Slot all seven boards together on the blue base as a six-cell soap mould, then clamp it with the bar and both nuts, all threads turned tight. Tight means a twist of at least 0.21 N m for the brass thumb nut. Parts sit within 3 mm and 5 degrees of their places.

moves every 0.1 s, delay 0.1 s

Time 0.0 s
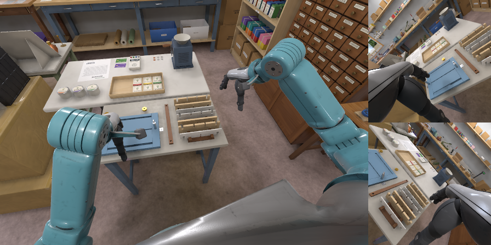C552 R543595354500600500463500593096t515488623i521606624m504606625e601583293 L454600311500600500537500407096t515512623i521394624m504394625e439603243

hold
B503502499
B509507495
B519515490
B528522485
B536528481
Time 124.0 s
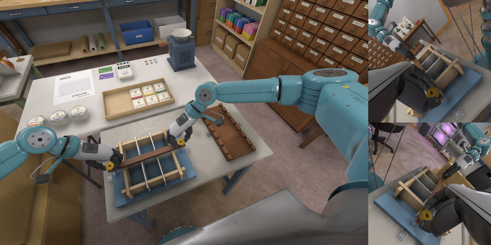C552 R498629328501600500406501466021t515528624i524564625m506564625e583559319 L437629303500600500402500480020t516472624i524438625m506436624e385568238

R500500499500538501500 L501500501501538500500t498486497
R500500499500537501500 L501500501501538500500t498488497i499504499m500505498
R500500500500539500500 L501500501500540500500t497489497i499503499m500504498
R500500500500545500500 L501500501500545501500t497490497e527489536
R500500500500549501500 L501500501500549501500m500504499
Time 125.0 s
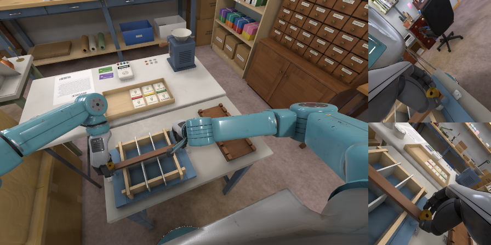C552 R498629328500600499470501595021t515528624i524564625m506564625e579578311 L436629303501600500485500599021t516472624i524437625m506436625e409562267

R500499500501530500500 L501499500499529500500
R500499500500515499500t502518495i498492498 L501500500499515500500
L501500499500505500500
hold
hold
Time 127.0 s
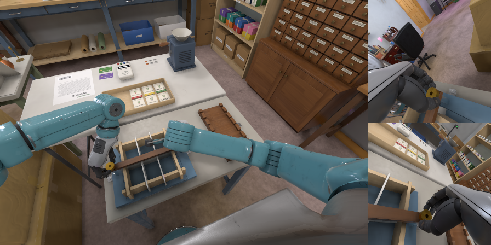C552 R498629328500600499514501599021t515527624i523564625m506564625e566597295 L436629303500600500528500596021t516472624i524438625m506436625e412559270

Rt501516496i499493498m500494498e486520466
Rt501515496e489513476
R501499500501501500500i499494498
Rt501514496m500495498
Rt501513496
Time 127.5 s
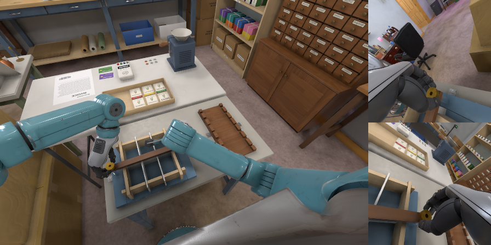C552 R498629328500600499514500599022t515527624i523564625m506564625e560605282 L436629303500600500528500596021t515472624i524438625m506436625e412559270

hold
Rt500509498i499496499m500497499 Lt499488497i499504499m500506498
R501499500500499500500t500503500i500499500m500499500 L501499499500499500500t500497500i500501500m500502500
R501499500500496500500t500499500i500501500m500501500 L501499499500497500500t500501500i500499500m500499500
R500499500500490500500t500499500i500501500m500502500 L501500500500491500500t500501500i500499500m500499500
R500499499500483500500t500499500i500502500m500502500 L501500500500483500500t500501500i500498500m500498500
R500500499500473500500t500499500i500503500m500503500 L501500500500473500500t500502500i500498500m500498500
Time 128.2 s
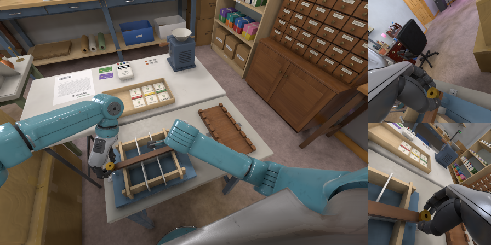C552 R498628328500600500504500600026t516524625i524566625m506565625e562605282 L436629303500600500518500598025t516474625i524436625m506434625e412559270

R499501500499464500500t499496500i500505500m500506500 L501500500500464500500t500504500i500494500m500495500e489503493
R499501500499455500500 L501500500500455500500i500493500
R499500499499448501500t499498499 L500500500500449500500
R499499498499445501500e541467526 L499501500500446499500i500498500e469506474
R500500498499445501500t500501500i500501500 L499500500500445499500t499500500
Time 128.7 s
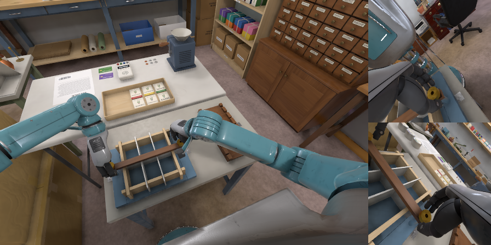C552 R498629328501600500433501574035t515521624i524571625m506571625e580597289 L437629303500600500444500583035t516478625i524428625m506429625e404562264

R501500499499446501500 L500500501500445500500
R500500500499446501500 L500500501500446500500
R500500500499445500500 L500500501501446499500e468500458
R500500500499446500500 L499500500501447499500
R500499499498450501500 L499500499501450500500
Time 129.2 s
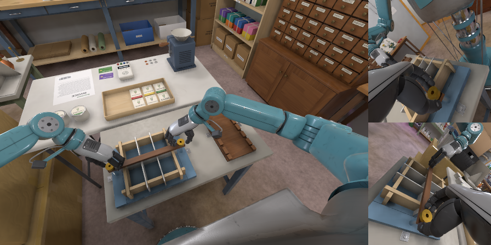C552 R498629328501600501402502483034t515522625i524572625m506571625e587582304 L437629303500600500400499496035t515478625i524428625m506429625e387564245

R500499499498454501500 L500500500501454500500
R500499499499456500500 L501500500501457499500
R500500499500457499500 L501500499501458499500e495510476
R500500500500457499500 L501500499500458499500e504529474
R500500500500453500500 L501500500500453500500e515544475
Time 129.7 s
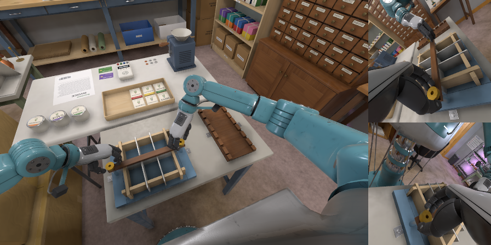C552 R498629327500600500447500415034t515522625i524572625m506571625e570578313 L437629303500600500435500424035t515478625i524428625m506429625e380564230

R501500500500448500500 L499500501500447500500
R501500499501446500500e457481510 L498499501501444500500
R500500500501445499500e462471512 L498499501501445501500
R500500501501445499500e465464512 L499500501501445501500
R501500501501447499500e471467508 L500500500500446501500
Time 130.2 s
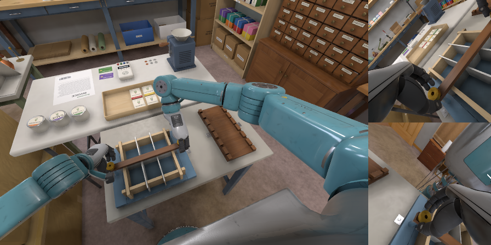C552 R498629327499600500540500409035t515522625i524572625m506571625e548568319 L436629304501600500526500403035t515478625i524428625m506429625e390584225

R502499501500455500500 L500500499499453501500
R501500500500465500500 L501500499499464501500t501499500
R500500500500480500500 L501501499499480501500
R500500500 L501500499499493501500
hold
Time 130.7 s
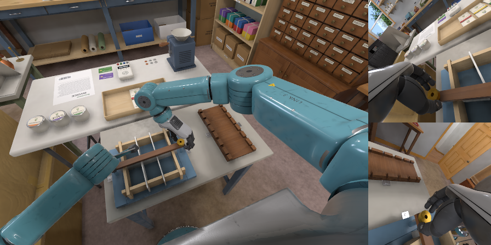C552 R498628327499600500586501449035t515522625i524572625m506571625e539559321 L436629303500600501578500437035t515478625i524428625m506429625e407595233

hold
hold
L500500500500500500500
hold
R500501499
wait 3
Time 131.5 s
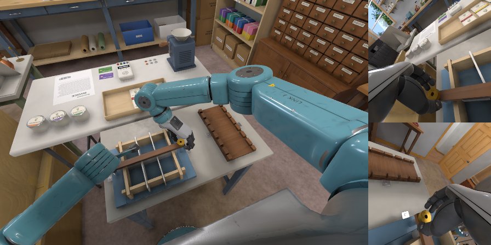C552 R498629327499600500586501450035t515522625i524572625m506571625e539559321 L436629303500600500578500438035t515478625i524428625m506429625e408595234

Rt500501500i500496500m500495500 Lt500494500i500504500m500505500
hold
Ri500496500m500495500 Lt500498500i500504500m500505500
Ri500496500m500496500 Lt500500499i500504500m500503500
Rt500505499i500499500m500499499 Lt500498499i500502500m501500500
Rt501516496i499495498m500495497 Lt501488498i499502500m500503499
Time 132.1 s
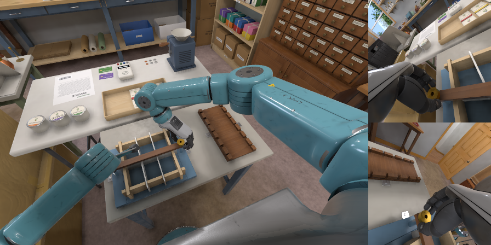C552 R498629327499600500586501450029t515522625i524566625m506565625e539559321 L436629303500600500578500438027t515476625i524434625m506435625e408596234

Rt502528491i499490496m500490495 Lt502476493i498507497m500509496
Rt504536486i498486495m500486494 Lt504465486i498514495m499515493
R501500500 Lt504464485i498514495m499514493
Rt504535486i498486496m499487495 Lm499514494
Lt504466486
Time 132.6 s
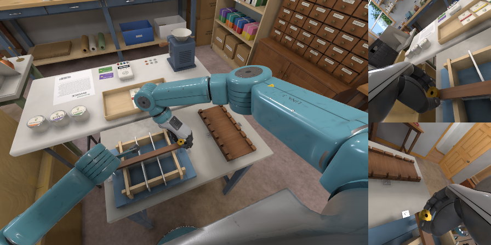C552 R498629327499600500586501450020t515527624i523563624m507561623e539559321 L436629303500600500578500438020t515472624i523436624m506437624e408596234

R502500500500501499500t504533487m499488495 L498499502500501500500t504470488i499512496m500512495
R502500500500505499500t504528490i499490497m500491496 L498499502500505500500t503473490i499510497m500510496
R501500500500510500500t504523493i499492498m500493498 L499499502501510500500t502476492i499508498m500508497
R501500500500518500500t503519494i499494498m500495498 L499500502501518501500t502478493i499506498m499507497
R502500500500527500500t503516496i499496499m500496499e509501502 L499500502501527500500t502481494m499506497
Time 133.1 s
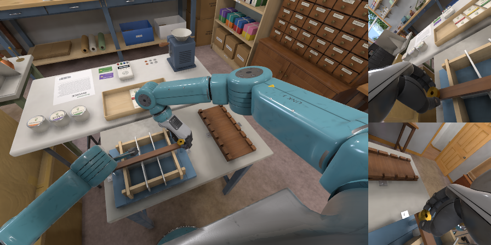C552 R498629327499600500581501441020t515527624i524563625m506561624e539559321 L436629303500600500571500430021t515472624i523436624m507437624e406595233

R501501500500537500500t502513497i499497499m500497499 L499500502500536500500t502482495i499505499m500506498
R501500500500545500500t502512497m500498499 L499500502500544500500t501483495m500505498
R501500500499549500500 L500500502500549500500t501481494m500506498
R501501500499551500500t503516496i500496499m500496499e537506502 L500500501500551499500t501480494i500506498
R501501500500551500500t504522493i499493497m500493497 L500500501501551499500t501479493i500507498m500507497
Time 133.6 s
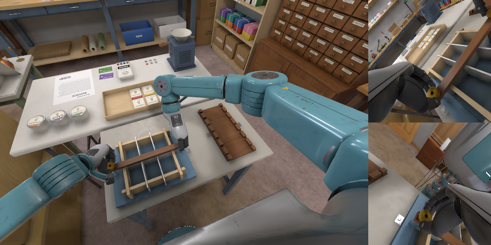C552 R498629327500600501519501402022t514526624i523563625m506562624e548562322 L437629303499600499504499400021t516473624i523435625m506437624e391585224

R501500500500549500500t504526492i499491497m500491497 L501500501501550499500t501477493i499508498m500508497
R501500499499548500500m500491496 L501500501500548499500e485469513
R501500499499546500500t505526491i499490497m500490496 L500499501500545499500t501476492
R501500499500545500500t505525491i499491497m499491496e542499492 L500499501500544499500
R501500499500546501500t505523493i499492498m499492497 L501500500500546499500t500479493
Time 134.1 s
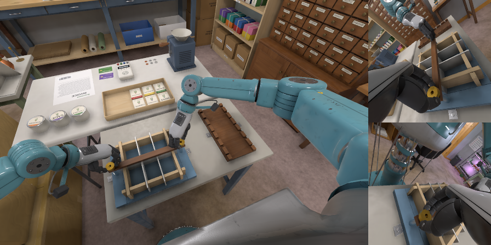C552 R497629328501600501436501423020t514527624i523563624m507562624e570565320 L436629303500600500426499433021t516471624i523435625m506437624e381569227

R501500499499548501500t505520494i499493498m499493497 L501500500501548500500t500481494i499508498m500507497
R501500499499548501500t505518495 L501500500500548500500t500482495i499507498
R500500498500546501500t504515496i499494498m500494498e527506486 L501500500500547499500t500483495
R500500498500545501500t503514496m501495498e520523479 L501499500500546499500
R500500498499546501500e512537473 L501499499500546500500
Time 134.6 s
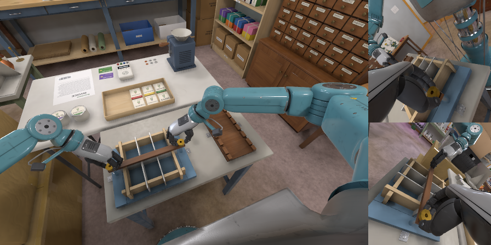C552 R497629328501600501401501489021t515527624i524564625m505562624e588564315 L437629303500600500400500503021t515471624i523435625m507436625e388568242

R500500498500548500500t503516496m500494498 L501500499500548501500
R500500499500550500500t504519495i499492498m499492497 L500500499500550501500e529489537
R499500499500551501500t504521493i498490497m499490496 L500499499499551500500
R499500499501551501500t504522493 L500499499499551500500
R499500500501551500500t504523493i498488497m500489496 L499500499500550501500e526491522
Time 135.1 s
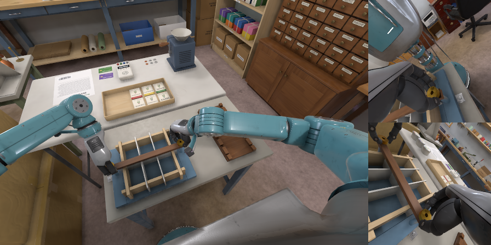C552 R498629328500600499435501576020t516528624i523564625m505562624e588581304 L436629303501600500447501585021t515472624i523435625m507436625e402565261

R499499500501551500500t503522493i499488497 L499499499500550501500e520484520
R499499500501546500500 L499499499500545501500
R499500500500538500500t502520494i499491497m500492497 L499499499500537500500e508489509
R499500499500525500500t502517495i499493498m500494498 L499499499500524500500
R499499500501511500500t502514496i499494498m500495498 L499499500500511501500
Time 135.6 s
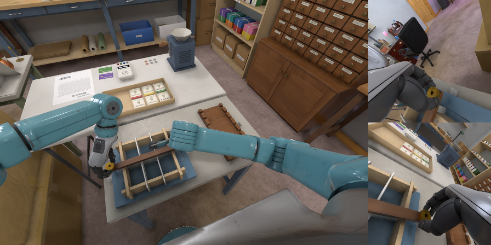C552 R498629328500600499509501600020t516527624i523564625m506561624e569595297 L436629303501600500523500597021t514472624i523435625m507436625e411559270

R499500500t502512497i500495499m500496498
Rt501511498m500496499
Rt501510498 L498499499500499500500i500506498
Rt501505499i499498499m500498499 Lt501492498i500503499m500503499
R499500500500499500500t500500499i499500500m500500499 L499499500500497500500t501500500i500499500m500499500
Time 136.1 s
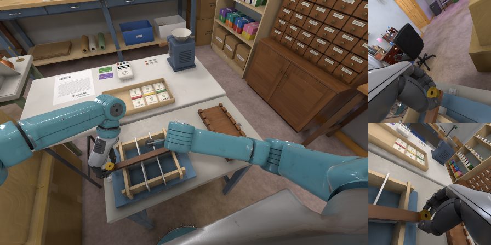C552 R498629328500600500514500599021t516526625i524564625m506562625e566596296 L436629303500600500529500596021t514472624i523435625m507436625e412558271

R499500500500493500500t500499500i500501500m500501500 L499499500500492500500t500501500
R499500500500486500500t500499500i500502500m500502500 L499500500500486500500t500501500i500498500m500498500
R499500500500478500500t500498500i500502500m500502500 L499500500500477500500t500501500i500497500m500498500
R499500500500469500500t500497500i500503500m500503500 L500500500500469500500t501502500i500496500m500497500
R500500500499460500500i500504500m500508500 L501500500500460500500t501504499m500496500
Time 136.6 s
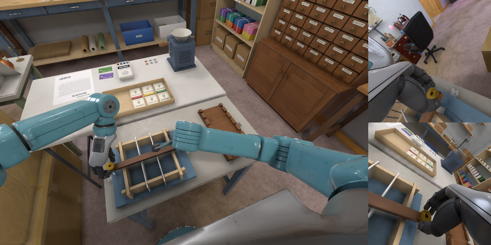C552 R498629328500600500488500599027t515524624i523567625m506565624e571594298 L436629303500600500503500600028t513475624i523432625m507433625e411559270

R500500499499452500500i500504500m501508500 L501500500500451500500t501503499i500498500m500496500e478505484
R500500499500447500500m501505501 L501500500500447500500t501502500i500498500
R500500499500445500500 L501500500500446499500
R500500500499447500500e518463519 L500501500501447499500i500499501e466505467
R500499500499450501500m500499500e507459525 L500500501501450499500t500499500
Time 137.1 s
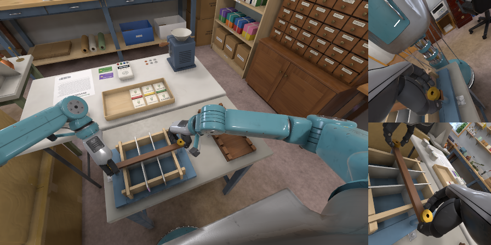C552 R498629327502600500414501550035t515522624i523571625m507572625e589580304 L437629303500600500422500563035t515479624i523429625m507429625e399563260

R500499501499453501500e497457528 L500499501500453499500
R501500502499456500500t500501500 L500500501500455499500
R501499502499458500500 L500500501501457500500
R500499499499457501500 L501500500501458500500
R500499500499456501500 L501500500501457500500
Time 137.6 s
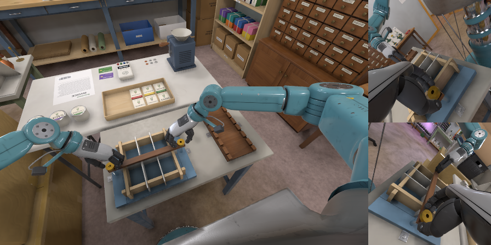C552 R498629327501600500403501477034t516522624i523571625m507572625e587565315 L436629303499600499400499490034t515478624i523428626m507429625e385564242

R500500500500456500500 L500500500501457499500
R499499500500457500500e463498511 L501500500501458499500e492503477
R500500499500458499500 L501500499500458499500e500520476
R501500500500455499500 L501500500500455499500e511539474
R501501500500449500500 L499500501500450500500e519545479
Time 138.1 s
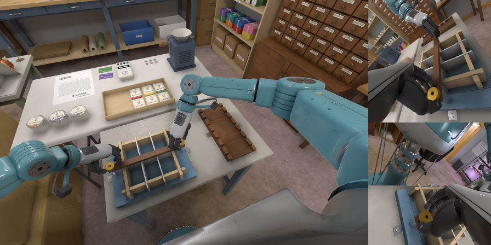C552 R498629327500600500455500411034t516522624i523571625m507572625e569565320 L437629303500600499443500418034t515478624i523428626m507429625e380566228

R500500500501446500500e451490504 L498499501501445501500
R501500500501445499500 L499499501501444501500
R501500501501445499500 L499500501501444500500
R501501501501445499500e467491498 L499501500500445500500
R501500501501451499500 L500500499500450501500
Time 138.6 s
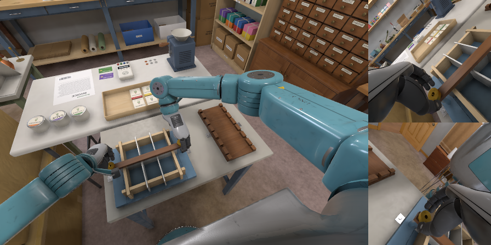C552 R498629327499600499551500414034t516522624i523571625m507572625e545562321 L436629304501600501538500407035t515478624i523428626m507429625e394587225

R501500501501460499500t499500500 L501500499499459501500
R500500500501474500500 L501500499499474501500
R500500500501488500500 L501500500499488501500t501499500
L500501500499497501500
hold
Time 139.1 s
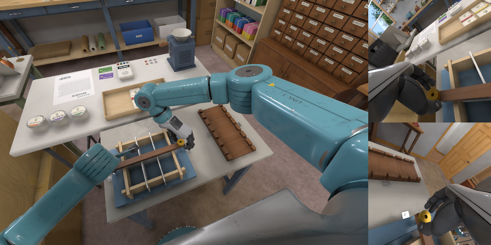C552 R498629327499600500587501450034t515522624i523571625m507572625e539558321 L436629303500600501579500438035t515478624i523428626m507429625e409597233

Rt500501500m500499500 Li500502499
Rt500505500i500496500m500495500 Lt500500501i500506499m500504500
Rm500495500 Lt500500501i500505500
Rt500501500i500496500m500495500 Lt501500500i500504500m500504500
Rt500502500i501500500m500499500 Lt500500499i500503500m500504500
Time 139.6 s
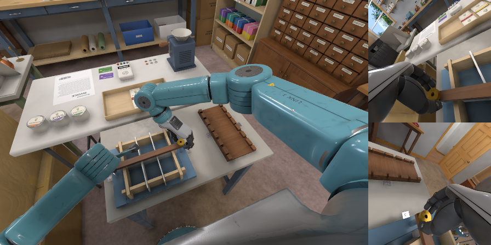C552 R498629327500600500587501450028t515524625i523568625m506567625e539558321 L436629303500600500579500438031t515479625i523433625m507432625e409596233

Rt501511497i500497499m500496498 Lt501487497i500503499m500504499
Rt502524493i499491497m499491496 Lt502475493i499509497m499508496
Rt504535486i498485495m499486493 Lt503464487i498514495m499513494
Rt504536485i498486496m499486494 L499499501t504464486i498514495m499513494
Rt504536485i498486496m500485494 Li498514495
R501500499499502499500 L498499501500501500500m499513495
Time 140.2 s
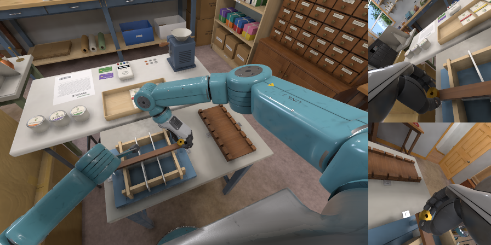C552 R498629328499600501587501450020t515528624i523563624m506563624e538558321 L436629303500600500578500438020t516473624i523438624m506437623e409597233

R501500499499506500500t503533487i498488496m500487495 L498499501500505500500t503468487m500512495
R501500499500510500500t502527490i499492497m499490496 L498499501501510501500t502472489i498511496m500511496e488494496
R501501499500519500500t502522493i499494498m499492497 L498499501501519501500t501475492i499509497m500508497
R501501499500528500500t501518495i499496499m499494498 L498499502500528500500t501478493i499508498m500507497
R501501499500538500500t501515496i499498499m500496498e516504502 L498499502500537500500t501480494i499507498m500506498
